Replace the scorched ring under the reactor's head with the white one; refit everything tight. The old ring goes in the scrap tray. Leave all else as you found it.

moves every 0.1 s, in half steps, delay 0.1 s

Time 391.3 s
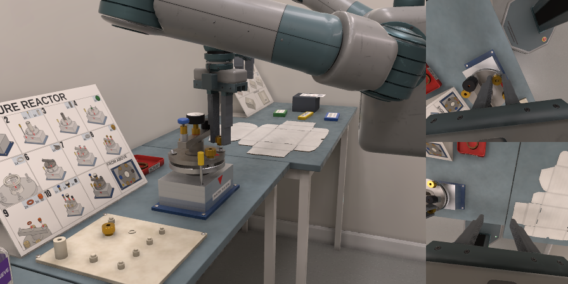C516 R523541558500600500542500591070e577471623 L504570495500600500572500431024e473490418

L501510498
L503508500500508500500
L503506500500546500500
L502502501500592500500e496514499
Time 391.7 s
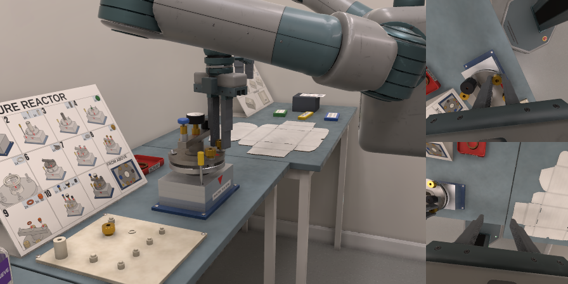C516 R523541558500600500542500591070e577471623 L504572495500600500570500429024e472491418

L502502501500626500500
L502502501500642500500
L502502501500646500500
L502502501500646500500e494524501
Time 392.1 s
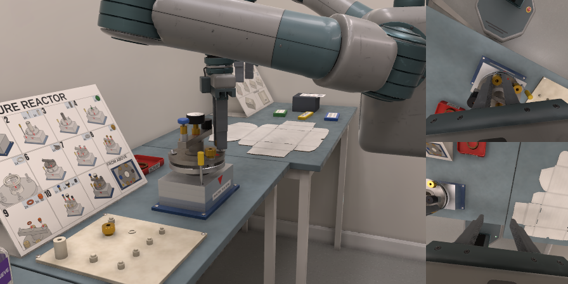C516 R523541558500600500542500591070e577471623 L504572495500600500507500400024e471494418

L503502500500646500500
L503502500500646500500
L503502500500646500500e496520502
L503502500500646500500
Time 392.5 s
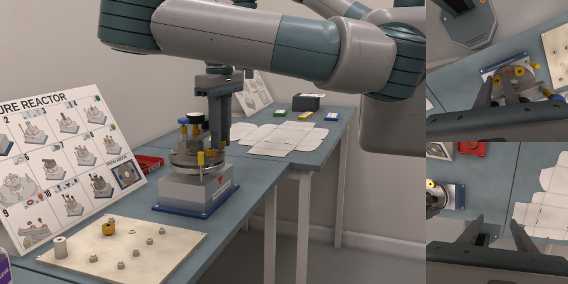C516 R523541558500600500542500591070e578471623 L504572495500600500429500429024e471498418

L503502500500646500500
L503500500500646500500e496522502
L503500500500646500500
L503500500500646500500
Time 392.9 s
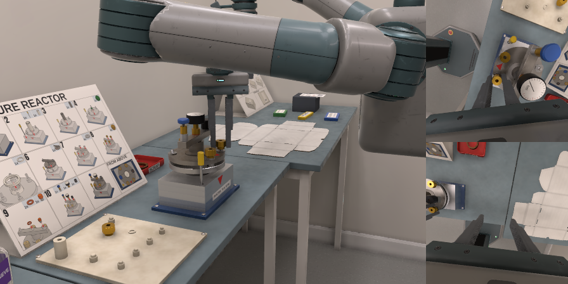C516 R523541558500600500542500591070e577471623 L504572495500600500400500507024e470501418

L503500500499646502500e497518505
L503500500499646502500
L503500500499646502500
L503500500499646502500e498512503
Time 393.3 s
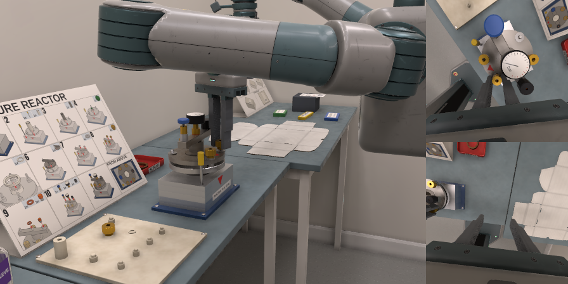C516 R523541558500600500542500591070e577471623 L504572495500600500440500580024e470504418

L501500498498646503500
L501500498498646503500
L501500498498644503500
L501500498498644503500e498516503
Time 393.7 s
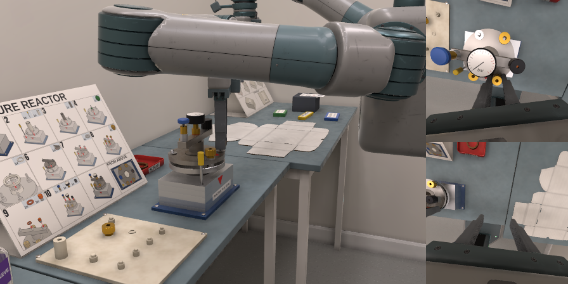C516 R523541558500600500542500591070e577471623 L504572495499600500511500599024e469506418

L501500498496644502500
L501500498495646504500
L501500498495646504500e499510509
L501500498495638504500
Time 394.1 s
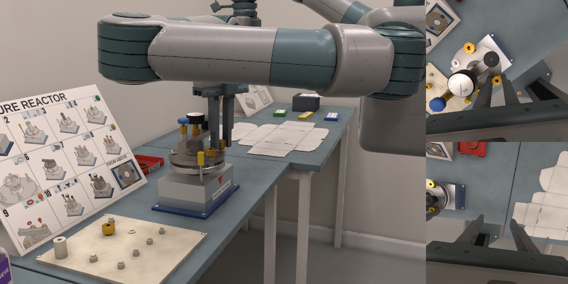C516 R523541558500600500542500591070e577471623 L504573495498600500588501548024e469509418

L501500498495598504500
hold
hold
hold
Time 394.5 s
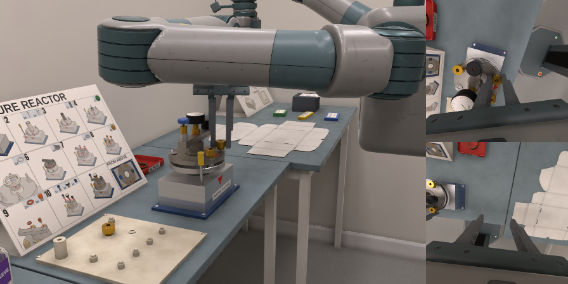C516 R523541558500600500542500591070e577471623 L504573495498600500600502496024e469510419

hold
L502498501500454503510
L502498501502406504505e499490502
L502498501505370503500
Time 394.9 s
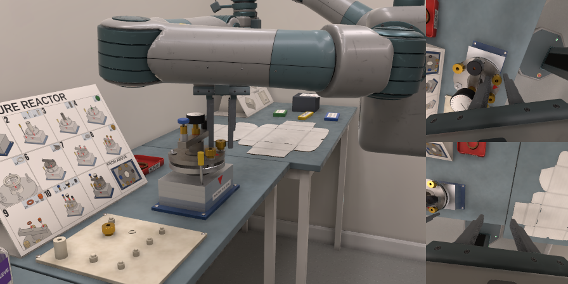C516 R523541558500600500542500591070e577471623 L504573495498600499600502509034e469510419

L502498501505358503500
L501498498504356501500e501488498
L501498498504354501500
L501498498506354499500e504482498
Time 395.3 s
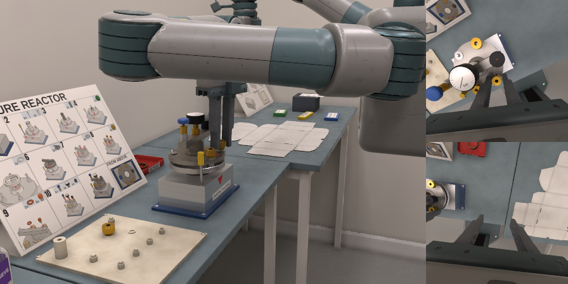C516 R523541558500600500542500591070e578471623 L504573495496600499561503579029e469508420

L503498500506356502500
L503498500506356502500
L503498500506356502500
L500498500507354500500e502490497
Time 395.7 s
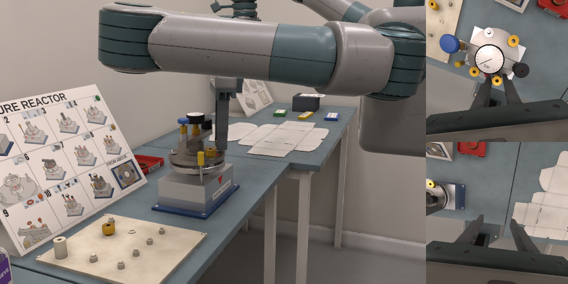C516 R523541558500600500542500591070e577471623 L504573495496600499480500598029e469505420

L501498498506356499500
L501498498506356499500e504482498
L503500500504356501500
L503498500506354502500
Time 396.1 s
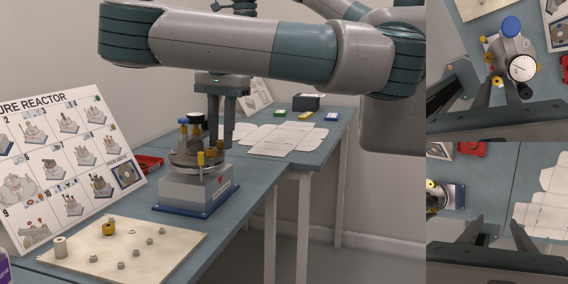C516 R523541558500600500542500591070e577471623 L504573495497600499413497549029e470503419

L503498500506354502500e503484500
L501498498506356502500
L501498498506356499500
L503498500506356499500
